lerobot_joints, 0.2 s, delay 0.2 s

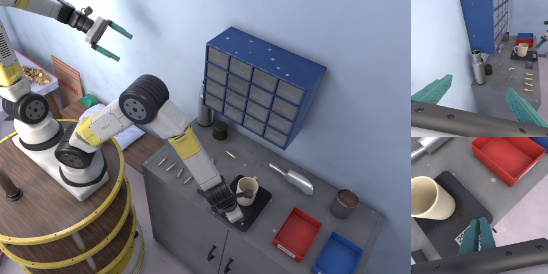R joints 60 29 -17 107 56 27 89, 321 -694 89, 37 -22 -90, -51 -86 0, 7. L joints 5 -2 -9 127 65 59 40, 510 69 381, 40 -78 -47, -91 -27 -33, 110. Camera -236 -893 1152, 55 38 -75, 61 -79 5
{"right_j1.pos": 60.2, "right_j2.pos": 29.0, "right_j3.pos": -16.7, "right_j4.pos": 107.4, "right_j5.pos": 56.2, "right_j6.pos": 27.1, "right_j7.pos": 88.9, "right_grip.pos": 6, "left_j1.pos": 5.3, "left_j2.pos": -2.1, "left_j3.pos": -9.2, "left_j4.pos": 126.8, "left_j5.pos": 64.6, "left_j6.pos": 58.8, "left_j7.pos": 40.1, "left_grip.pos": 100}

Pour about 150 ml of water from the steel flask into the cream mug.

{"right_j1.pos": 66.8, "right_j2.pos": 18.5, "right_j3.pos": -16.8, "right_j4.pos": 113.8, "right_j5.pos": 52.4, "right_j6.pos": 37.5, "right_j7.pos": 76.0, "right_grip.pos": 72, "left_j1.pos": 5.3, "left_j2.pos": -2.0, "left_j3.pos": -9.2, "left_j4.pos": 126.7, "left_j5.pos": 64.7, "left_j6.pos": 58.8, "left_j7.pos": 40.1, "left_grip.pos": 100}
